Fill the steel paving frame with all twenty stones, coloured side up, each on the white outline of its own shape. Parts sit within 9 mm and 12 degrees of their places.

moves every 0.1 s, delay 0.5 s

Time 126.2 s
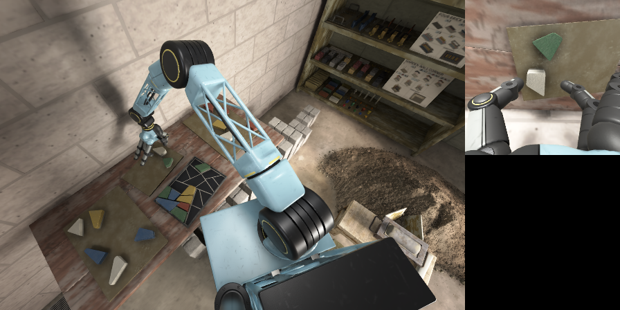C559 R393732403496600494438493422073t500451676i530625657m500547678r470622659e471581371

hold
R500500500
hold
hold
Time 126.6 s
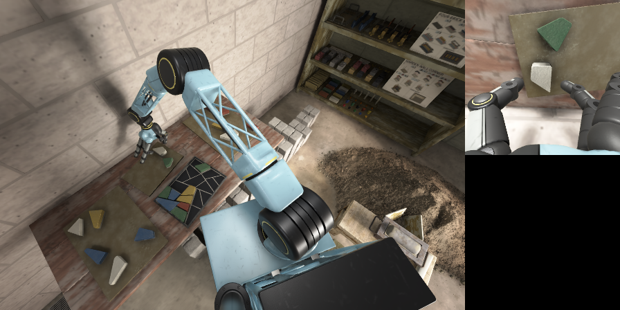C559 R391734407497600497436496423073t500451676i530625657m500547678r470622659e467586371

R501506500t500501500m500499500r500502498
R501512500t500504500m500496500
R501517500500501500500t500505500m500495500
R501517500t500505500m500495500
R501515500t500505500m500495500
R501511500t500505500m500495500
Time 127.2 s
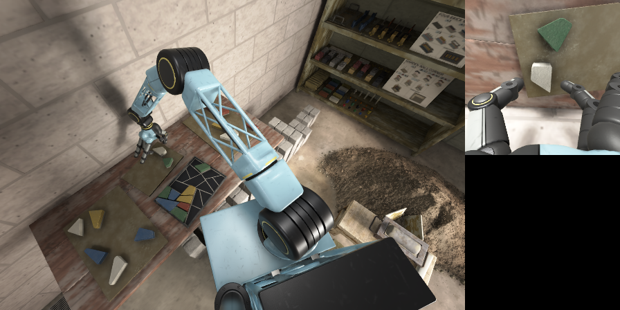C559 R391734407497600497436496423073t500451676i530625657m500547678r470622659e467586371

R500506500t500505500m500495500
Rt500505500m500495500
R500500500t500505500m500495500
Rt500505500m500495500
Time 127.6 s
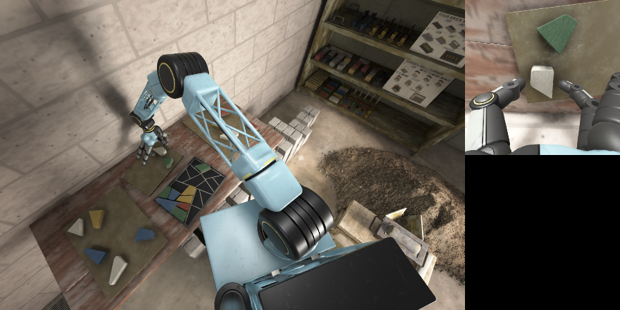C559 R391740407497600497436496424066t500454676i530625657m500543678r470621660e466591371

Rt500505500m500495500
Rt500505500m500495500
Rt500503500m500495499
Rt500508498i500497503m500486496r500499500
